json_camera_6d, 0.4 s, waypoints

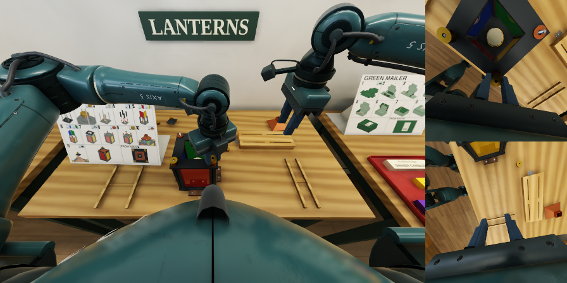R 200 -46 389, 0 66 75, 0 -75 66, 38. L 1 51 425, 0 66 75, 87 -37 32, 22. Base. Head 0 49. Camera 563, 0 -66 -75
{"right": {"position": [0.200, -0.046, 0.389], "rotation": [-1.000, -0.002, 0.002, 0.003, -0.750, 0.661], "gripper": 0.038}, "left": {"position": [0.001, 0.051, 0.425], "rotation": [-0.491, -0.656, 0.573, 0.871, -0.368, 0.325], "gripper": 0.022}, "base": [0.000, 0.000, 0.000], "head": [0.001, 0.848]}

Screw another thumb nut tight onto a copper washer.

{"right": {"position": [0.200, -0.046, 0.389], "rotation": [-1.000, -0.002, 0.001, 0.003, -0.750, 0.661], "gripper": 0.038}, "left": {"position": [0.001, 0.057, 0.432], "rotation": [-0.491, -0.657, 0.572, 0.871, -0.368, 0.325], "gripper": 0.000}, "base": [0.000, 0.000, 0.000], "head": [0.001, 0.847]}
